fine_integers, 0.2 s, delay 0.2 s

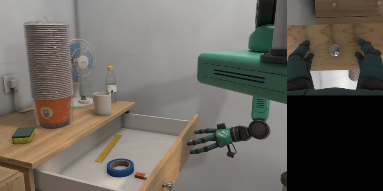R 430 -74 42, 74 57 -34, -61 79 0, 115, tips 19 -68 149, 18 63 150, -18 62 150, -18 -68 149. Camera -362 634 496, 84 -49 -24, -50 -87 0
42984,-7360,4163,-6243,18421,4420,11461,1872,-6802,14872,1842,6259,15029,-1842,6210,15021,-1842,-6754,14899

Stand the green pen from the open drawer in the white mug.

42805,-7649,4558,-6162,18562,4380,12120,1850,-6520,14715,1842,6794,14683,-1842,6928,14657,-1842,-6928,14702
